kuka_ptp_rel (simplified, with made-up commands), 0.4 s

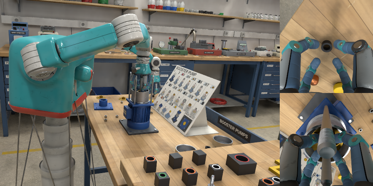R joints 116 22 -89 89 114 -76 -28, 391 48 195, 0 0 -100, -40 92 0, 31, tips 0 -23 123, 22 0 123, 0 22 123, -23 0 123. L joints 79 84 -105 72 -67 61 20, 455 598 34, -1 1 -100, 92 40 -1, 38, tips 0 26 123, 25 0 123, 0 -25 123, -26 0 123. Torso joints 350. Base. Camera 442 -1094 498, -4 96 -27, 100 7 7

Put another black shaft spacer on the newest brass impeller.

R: GRIP(31.4)
L: PTP_REL {A1 -1.18, A2 -0.69, A3 0.00, A4 -0.48, A5 0.17, A6 -1.14, A7 -0.18}
L: GRIP(38.0)
